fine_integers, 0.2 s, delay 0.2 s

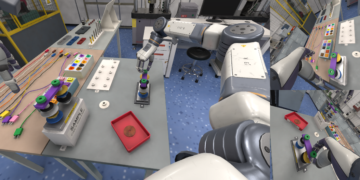R 539 -420 138, 0 0 -100, 0 100 0, 22, tips 15 29 124, 24 67 125, 6 66 125, -10 42 56, -22 41 51. L 524 63 328, 0 0 -100, -100 0 0, 96, tips 15 12 123, 21 -106 124, 4 -106 125, -13 -107 122, -28 -104 102. Base. Head -36 45. Camera 116 -48 538, 58 -41 -70, -58 -81 0
53921,-42013,13833,-75,-31410,36,2213,1501,2905,12428,2380,6677,12515,639,6559,12528,-1033,4209,5626,-2180,4143,5090,52373,6263,32831,-22210,22206,1,9600,1510,1198,12309,2107,-10567,12423,399,-10621,12529,-1252,-10687,12155,-2813,-10440,10220,0,0,0,-6218,7771

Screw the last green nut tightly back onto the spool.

54055,-41831,14004,14333,-27949,87,2820,1496,2459,12427,2385,6810,12504,643,6855,12516,-1033,4209,5926,-2180,4143,5390,52384,6319,32815,-22213,22213,-7,9600,1510,1198,12309,2107,-10567,12423,399,-10621,12529,-1252,-10687,12155,-2813,-10440,10220,-11,-5,1,-6214,7771
